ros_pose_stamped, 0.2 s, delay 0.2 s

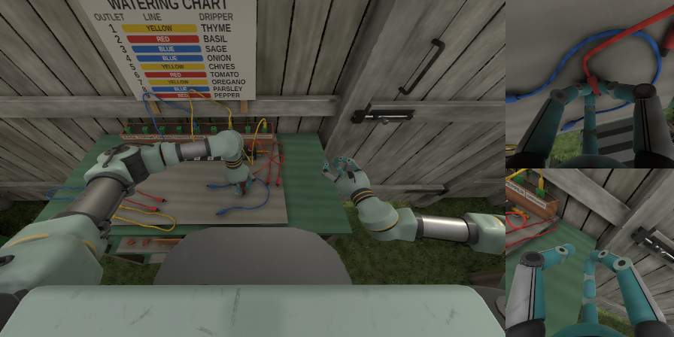R 479 -301 161, 97 10 -22, 10 -100 -1, 17, tips 0 -34 147, 8 4 147, -6 3 146. L 446 47 26, -14 -10 -98, 30 -95 6, 9, tips 0 23 141, 5 -2 146, -8 -4 146. Base. Head 0 53. Camera 99 -2 632, 60 0 -80, 0 -100 0
right_pose: {position: {x: 0.4792, y: -0.3006, z: 0.1610}, orientation: {x: -0.780, y: -0.037, z: -0.623, w: 0.033}}
right_gripper: {position: 0.0173}
right_thumb: {thumb_x: 0.0000, thumb_y: -0.0342, thumb_z: 0.1466}
right_index: {index_x: 0.0079, index_y: 0.0040, index_z: 0.1471}
right_middle: {middle_x: -0.0062, middle_y: 0.0031, middle_z: 0.1456}
left_pose: {position: {x: 0.4456, y: 0.0468, z: 0.0264}, orientation: {x: 0.985, y: 0.150, z: -0.078, w: 0.041}}
left_gripper: {position: 0.0087}
left_thumb: {thumb_x: 0.0000, thumb_y: 0.0226, thumb_z: 0.1414}
left_index: {index_x: 0.0052, index_y: -0.0020, index_z: 0.1459}
left_middle: {middle_x: -0.0077, middle_y: -0.0043, middle_z: 0.1463}
base: {forward: 0.0000, left: 0.0000, turn_left: 0.000}
head: {pan: -0.002, tilt: 0.921}

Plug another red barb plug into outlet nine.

right_pose: {position: {x: 0.4794, y: -0.3005, z: 0.1610}, orientation: {x: -0.780, y: -0.036, z: -0.623, w: 0.033}}
right_gripper: {position: 0.0163}
right_thumb: {thumb_x: 0.0000, thumb_y: -0.0342, thumb_z: 0.1460}
right_index: {index_x: 0.0067, index_y: 0.0042, index_z: 0.1466}
right_middle: {middle_x: -0.0049, middle_y: 0.0034, middle_z: 0.1451}
left_pose: {position: {x: 0.4437, y: 0.0473, z: 0.0214}, orientation: {x: 0.985, y: 0.150, z: -0.080, w: 0.039}}
left_gripper: {position: 0.0181}
left_thumb: {thumb_x: 0.0000, thumb_y: 0.0216, thumb_z: 0.1402}
left_index: {index_x: 0.0158, index_y: -0.0182, index_z: 0.1517}
left_middle: {middle_x: -0.0056, middle_y: -0.0034, middle_z: 0.1453}
base: {forward: 0.0000, left: -0.0002, turn_left: 0.000}
head: {pan: 0.000, tilt: 0.920}
